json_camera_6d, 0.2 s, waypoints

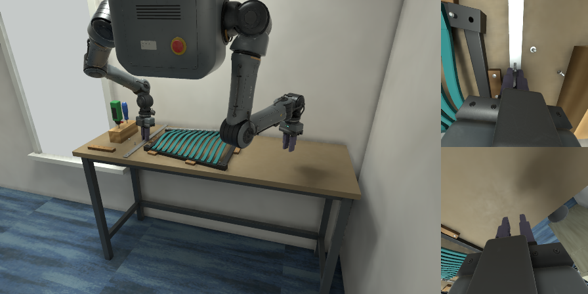R 306 2 1243, 0 90 43, 60 35 -72, 23. L -422 -49 1555, -7 95 31, -90 -19 39, 10. Base. Camera 641, 0 -91 -42
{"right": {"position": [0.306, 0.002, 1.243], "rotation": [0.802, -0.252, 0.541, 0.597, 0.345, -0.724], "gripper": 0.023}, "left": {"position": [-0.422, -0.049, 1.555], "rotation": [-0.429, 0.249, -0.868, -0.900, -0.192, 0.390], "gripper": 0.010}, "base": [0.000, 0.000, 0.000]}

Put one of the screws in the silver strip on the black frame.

{"right": {"position": [0.306, 0.002, 1.243], "rotation": [0.801, -0.253, 0.542, 0.598, 0.345, -0.723], "gripper": 0.023}, "left": {"position": [-0.420, -0.070, 1.546], "rotation": [-0.433, 0.272, -0.859, -0.900, -0.172, 0.400], "gripper": 0.000}, "base": [0.000, 0.000, 0.000]}
